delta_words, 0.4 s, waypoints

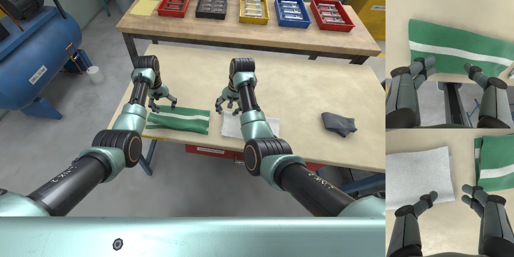R 162 629 487, -4 100 -2, -96 -3 27, 46, tips 0 -32 146, 12 31 146, -12 31 147. L -127 631 505, 14 99 -2, 99 -14 0, 54, tips 0 36 145, 12 -35 146, -12 -35 147. Base. Head 0 58. Camera 1509, 0 85 53, 100 0 0

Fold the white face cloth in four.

R right 3 down 3 away 3 tipaway 0t500500500i500500500m500500500 L right 3 down 2 away 3 tipaway 0 open 1t500500500i500500500m500500500 B502499499
